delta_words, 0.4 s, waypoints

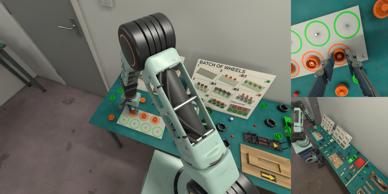R -82 731 394, -1 100 0, -94 -1 35, 31. Base. Camera 767, 0 82 57, 100 0 0

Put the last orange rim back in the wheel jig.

R right 0 ccw 1 open 14 B500500500
